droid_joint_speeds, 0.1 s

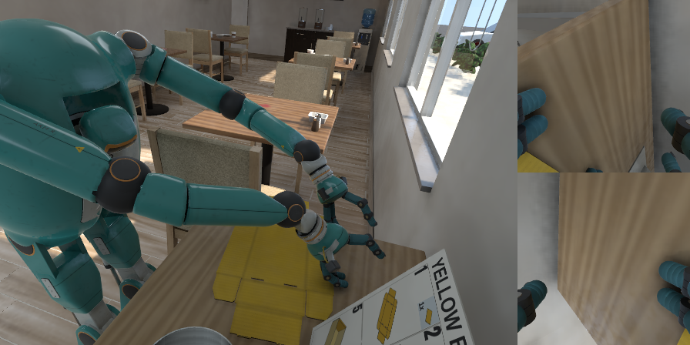R joints 76 8 -59 31 -140 31 31, 739 23 51, 72 26 -65, -61 -22 -76, 87, tips 0 -54 145, 12 50 147, -12 50 147. L joints 63 37 -55 59 -120 30 9, 724 157 56, 69 -34 -64, 58 -26 77, 90, tips 0 54 145, 12 -53 147, -12 -53 147. Torso joints 480. Base. Camera 647 -527 553, -24 84 -48, 95 31 6

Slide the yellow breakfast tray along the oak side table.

[0.01, 0.00, 0.00, -0.01, 0.00, 0.00, -0.01, 0.29, 0.000, 0.000, 0.000, 0.000, 0.000, 0.000, 0.000, 0.000, 0.000, 0.01, 0.00, 0.00, 0.00, 0.01, 0.00, -0.01, 0.29, 0.000, 0.000, 0.000, 0.000, 0.000, 0.000, 0.000, 0.000, 0.000, -0.001, 0.000, 0.000, 0.00]
